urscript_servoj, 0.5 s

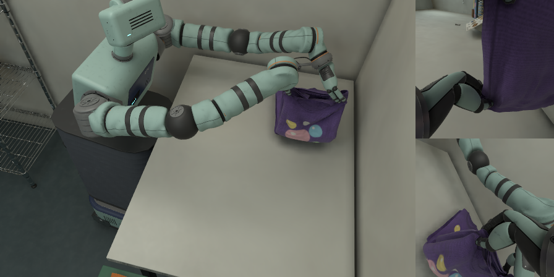R joints 119 31 -69 49 -79 80 95, 635 71 241, 30 15 -94, -20 97 9, 4, tips 12 31 104, 17 47 105, 3 48 105. L joints 98 31 -25 50 80 -75 -34, 789 104 232, 64 13 -76, -33 94 -12, 2, tips 12 -32 104, 18 -46 105, 3 -47 105. Torso joints 145. Base. Camera 676 -770 1018, -22 58 -79, 94 35 0
servoj([2.0844, 0.5327, -1.2040, 0.8558, -1.3812, 1.4046, 1.6545]) # right
rq_move(243) # right
set_thumb([0.012, 0.031, 0.104]) # right
set_index([0.017, 0.047, 0.105]) # right
set_middle([0.003, 0.048, 0.105]) # right
servoj([1.7191, 0.5406, -0.4412, 0.8662, 1.3958, -1.3138, -0.5901]) # left
rq_move(247) # left
set_thumb([0.012, -0.032, 0.104]) # left
set_index([0.018, -0.046, 0.105]) # left
set_middle([0.003, -0.047, 0.105]) # left
set_torso([0.145])
set_base([0.000, 0.000, 0.0000])

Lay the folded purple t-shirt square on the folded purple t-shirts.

servoj([2.0986, 0.4468, -1.2120, 0.8406, -1.4012, 1.3304, 1.7232]) # right
rq_move(255) # right
set_thumb([0.013, 0.043, 0.100]) # right
set_index([0.017, 0.039, 0.102]) # right
set_middle([0.003, 0.044, 0.103]) # right
servoj([1.6741, 0.6075, -0.4008, 0.8957, 1.4957, -1.4110, -0.6346]) # left
rq_move(255) # left
set_thumb([0.014, -0.042, 0.101]) # left
set_index([0.017, -0.040, 0.103]) # left
set_middle([0.003, -0.044, 0.104]) # left
